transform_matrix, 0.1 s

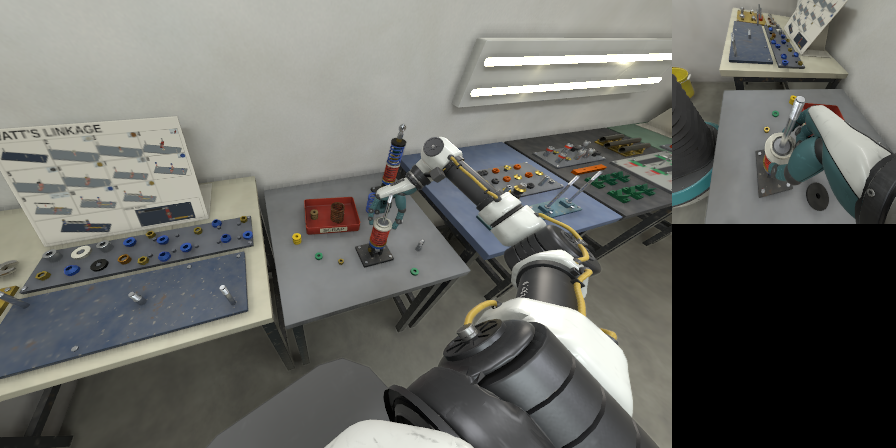R 399 -424 159, -31 30 -90, 71 71 -1, 33, tips 15 15 124, 15 81 126, 6 45 63, -10 43 55, -22 42 51. Base. Head -32 43. Camera 104 -50 636, 56 -39 -74, -53 -85 4
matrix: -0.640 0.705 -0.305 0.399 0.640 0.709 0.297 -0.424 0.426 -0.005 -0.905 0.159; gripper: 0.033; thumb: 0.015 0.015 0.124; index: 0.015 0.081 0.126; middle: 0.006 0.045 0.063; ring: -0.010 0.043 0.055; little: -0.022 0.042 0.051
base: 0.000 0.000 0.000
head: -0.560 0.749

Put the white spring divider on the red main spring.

matrix: -0.645 0.699 -0.309 0.399 0.634 0.715 0.296 -0.424 0.428 -0.005 -0.904 0.159; gripper: 0.036; thumb: 0.015 0.012 0.124; index: 0.015 0.084 0.126; middle: 0.006 0.044 0.063; ring: -0.010 0.044 0.055; little: -0.021 0.042 0.051
head: -0.558 0.749
